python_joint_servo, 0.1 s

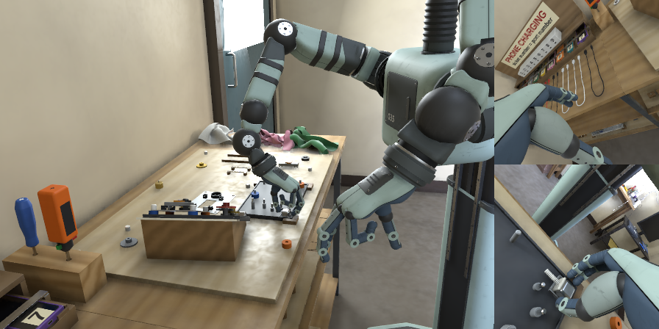R joints 116 8 33 99 15 -50 -147, 378 -68 38, 3 -1 -100, -90 43 -3, 27, tips 12 19 104, 20 60 106, 5 59 106, -8 34 55. L joints 166 9 -56 131 -37 -8 -41, 368 411 213, -1 -2 -100, -100 -1 1, 81, tips 13 11 103, 20 -89 104, 5 -89 105, -8 -33 55. Torso joints 684. Base. Camera 557 897 527, -8 -93 -35, -99 11 -6
right.servo_j([2.032, 0.147, 0.570, 1.723, 0.261, -0.879, -2.558])
right.gripper.move(0.027)
right.move_thumb(0.012, 0.019, 0.104)
right.move_index(0.020, 0.060, 0.106)
right.move_middle(0.005, 0.059, 0.106)
right.move_ring(-0.008, 0.034, 0.055)
left.servo_j([2.895, 0.165, -0.982, 2.280, -0.641, -0.141, -0.710])
left.gripper.move(0.081)
left.move_thumb(0.013, 0.011, 0.103)
left.move_index(0.020, -0.089, 0.104)
left.move_middle(0.005, -0.089, 0.105)
left.move_ring(-0.008, -0.033, 0.055)
torso.move(0.684)
base.move(0.000, 0.000, 0.000)

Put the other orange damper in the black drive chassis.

right.servo_j([2.044, 0.158, 0.581, 1.728, 0.275, -0.890, -2.559])
left.servo_j([2.943, 0.197, -0.911, 2.291, -0.544, -0.127, -0.715])
left.move_thumb(0.013, 0.007, 0.104)
left.move_index(0.020, -0.082, 0.105)
left.move_middle(0.005, -0.085, 0.105)
